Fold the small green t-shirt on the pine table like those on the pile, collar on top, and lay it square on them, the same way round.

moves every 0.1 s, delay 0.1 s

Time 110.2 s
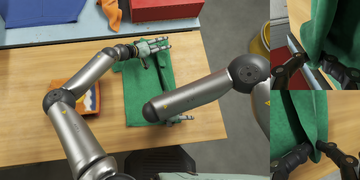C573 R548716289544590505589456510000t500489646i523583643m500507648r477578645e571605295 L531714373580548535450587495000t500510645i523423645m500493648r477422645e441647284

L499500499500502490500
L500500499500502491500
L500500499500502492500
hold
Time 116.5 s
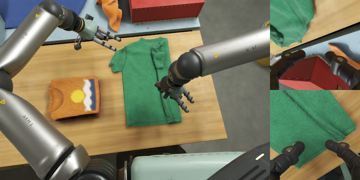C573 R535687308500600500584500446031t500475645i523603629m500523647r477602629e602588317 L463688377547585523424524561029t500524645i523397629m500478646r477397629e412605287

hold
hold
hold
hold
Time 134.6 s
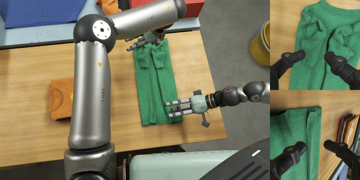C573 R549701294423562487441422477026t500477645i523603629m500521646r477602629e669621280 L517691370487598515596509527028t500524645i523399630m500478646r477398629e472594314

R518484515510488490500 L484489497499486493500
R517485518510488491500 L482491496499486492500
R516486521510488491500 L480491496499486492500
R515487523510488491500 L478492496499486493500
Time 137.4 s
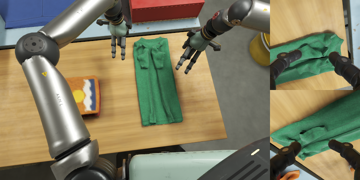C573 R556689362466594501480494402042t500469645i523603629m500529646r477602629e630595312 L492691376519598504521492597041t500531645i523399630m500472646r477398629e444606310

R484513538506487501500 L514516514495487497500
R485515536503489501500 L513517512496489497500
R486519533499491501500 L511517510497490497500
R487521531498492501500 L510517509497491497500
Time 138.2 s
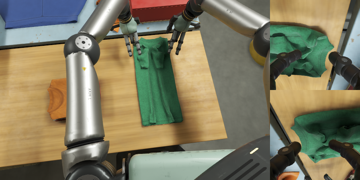C573 R545706391463593491510494401042t500469645i523603629m500529646r477602629e589616322 L502706387527596498491505599041t500531645i523399630m500472646r477398629e467619316

R499501502501499500500 L501501498500499500500
R501498498
hold
hold
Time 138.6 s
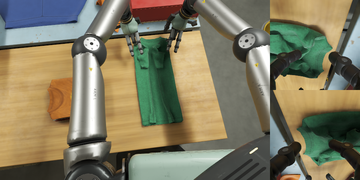C573 R544707393463593491512495401042t500469645i523603629m500529646r477602629e586618322 L503707387528596498489505599041t500531645i523399630m500472646r477398629e468619316

hold
L501500497
R502499497 L501500496
hold
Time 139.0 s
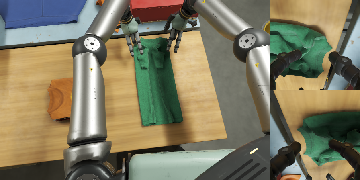C573 R544708393463593491512495401042t500469645i523603629m500529646r477602629e587618322 L503707387528596498489505599041t500531645i523399630m500472646r477398629e468619316

hold
hold
R500502498 L500503497
R499506498 L500506497
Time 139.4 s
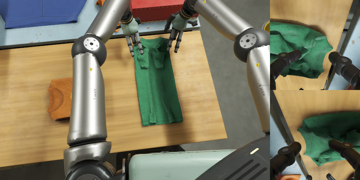C573 R544708393463593491511495401042t500469645i523603629m500529646r477602629e586618322 L503708387528596498489505599041t500531645i523399630m500472646r477398629e468620316

R498509499 L501508496
R499509500 L501509496
R499510499 L500510497
R500511498 L500510498
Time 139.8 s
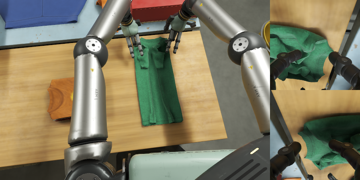C573 R543712394463593491512495401042t500469645i523603629m500529646r477602629e583624321 L503712387528596498489505599041t500531645i523399630m500472646r477398629e469622316

R500511497 L501511497
R500511497 L500511496
R501510497 L500511496
R500510496 L500510497
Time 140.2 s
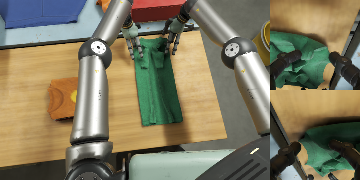C573 R543718394463593491512494401042t500469645i523603629m500529646r477602629e581629320 L503717387528596498489505599041t500531645i523399630m500472646r477398629e472626316

R500508497 L500508497
R501507497 L500507497
Rt500499501
hold
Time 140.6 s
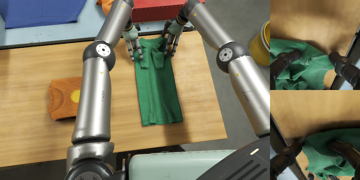C573 R543720395463593491512495401040t500471644i523603629m500529646r477602629e579633319 L503721387528596498489505599041t500531645i523399630m500472646r477398629e474628316

hold
Lm500499501
R502504494t500501501m500497500 Lt500498501m500502501
Rt500503501m500495500 L501500496t500496500m500504500
R502504493 L501501495t500496500m500505500
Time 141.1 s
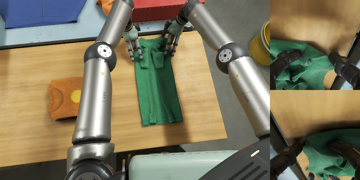C573 R543720395463593492512496401039t500472644i523603629m500529646r477602629e579632319 L503721387528596498489505599040t500530645i523399630m500472647r477398629e474628316

R502504492t500504500m500495500 L500501495t500495500m500505500
R502504491m500495500 L500501495t500495500m500505500
R502504491t500505500m500495500 L500501495t500495500m500505500
R502504491m500495500 L501501494t500495500m500505500
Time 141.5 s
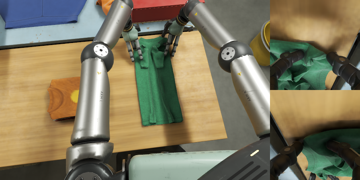C573 R543720394463593492512496401034t500472645i523603629m500524647r477602629e581630320 L503721386528596499489505599031t500526645i523399630m500477647r477398629e472627316

R501504491m500495500 Lt500495500m500505500
R501504492t500505500m500495500 L500501495t500495500m500505500
R501504492t500505500m500495500 L500501495t500495500m500505500
R502504491t500505500m500495500 L500501495t500495500m500505500
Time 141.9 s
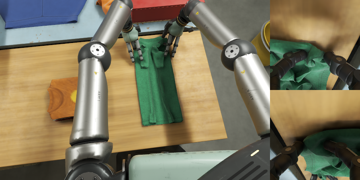C573 R543720394463593492512496401027t500474645i523603629m500519647r477602629e582629320 L504721385528596498489505599022t500521645i523399630m500482646r477398629e469627316

R502504491t500506500m500494500 L500501495t500495500m500505500
R501504492m500494500 L500501495t500495500m500505500
R501504492t500506500m500494500 L500501495t500495500m500505500
Rt500506500m500494500 Lt500495500m500505500
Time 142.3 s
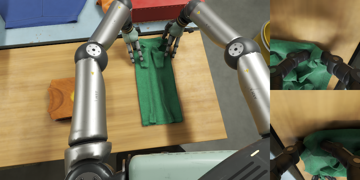C573 R543720392463593492512496401019t500477645i523603629m500514647r477602629e584627321 L504721384528596498489505599012t500516645i523399630m500486646r477398629e467627316

Rt500506500m500494500 Lt500495500m500505500
Rt500506499m500494499 Lt500495500m500505500
Rt500507499m500493499 Lt500494500m500505500
Rm500493499 Lt500494500m500501500
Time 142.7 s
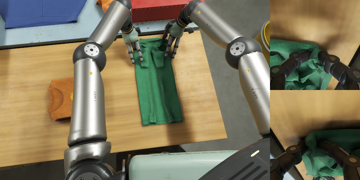C573 R543720392463592492512496401010t500481645i523603629m500509647r477602629e584627321 L504721384528596498489505599005t500512645i523399630m500489647r477398629e467627316

Rt500506500m500496500 Lt500493499
Rt500506500m500499500 Lt500493499
Rt500506499m500500499 Lt500496499m500502499
Rt500507499 Lt500493496i500500499m500511496r500501501
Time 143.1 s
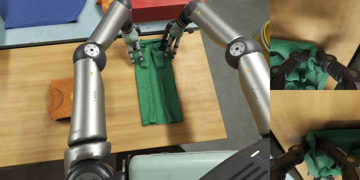C573 R543720392463592491512495401006t500485646i523603629m500508648r477602629e584627321 L504721384528596498489505599003t500508646i523399630m500488647r477398629e467627316

Rt500507499 Lt500488494i500503502m500519492r500506505
Lt500484491i500506505m500525488
Rt500507499 Li500506505r500506505
Rt500507499 Li500504503r500506505
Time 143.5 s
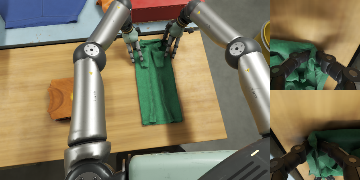C573 R543720392463592492512496401004t500488646i523603629m500509647r477602629e584627321 L504721384528596498489505599001t500508645i523406636m500489646r477403634e467627316

R502500494t500503499m500497499 L500498496i500504502r500507505
R502494491500500499500t500508496i500498501m500488495r500498502 L500491494i500503502r500507505
R502487490501500498500t500513493i500495504m500480490r500494505 L501485493501500499500i500504502
R502481490501500498500t500512495i500494505m500482492r500494505 L501481492i500506503r500505503
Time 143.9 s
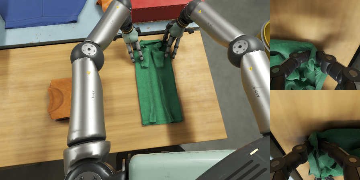C573 R543719390464593492512495401001t500490645i523601631m500509647r477601630e589622322 L504719383528596498489505599001t500508645i523410639m500489646r477410639e461625315

R501480489501500498500t500508497i500494505m500489496r500494505 L500481489501500499500i500505503
R501480488i500494505r500494505 L501480489i500506503
R502480487501500499500i500493505r500493505 L501480488501500500500i500505503r500503502
R503480486502500500500i500493504r500493505 L502480486502500500500i500504502r500503502
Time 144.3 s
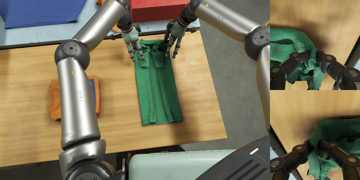C573 R544710386466594493511497401001t500490645i523594636m500508647r477594636e597612322 L504710380529596500489503599001t500508645i523417643m500489646r477414642e452621313

R502479484502500500500i500493504r500494504 L502480485502500500500i500503501r500502501
R502478482502500500500i500493504r500494503 L502479484502500500500i500501500r500500499
R503479481502500501500i500493504r500496502 L502480482502500500500i500502500r500500499
R503480480502500501500i500493504r500496502 L503481481502500500500r500502501
